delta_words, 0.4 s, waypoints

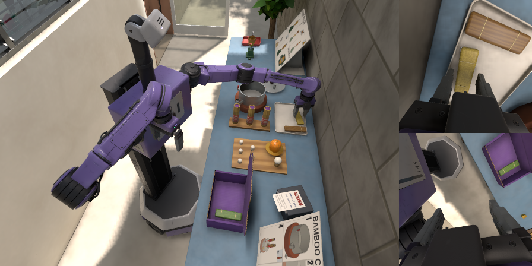R -140 669 527, 0 100 0, 84 0 -55, 94. L 528 1002 958, 0 100 0, -100 0 -2, 46. Base. Camera 1042, -3 77 64, 100 4 0

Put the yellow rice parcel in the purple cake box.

R right 0 L left 9 down 12 tipaway 0 B500500500
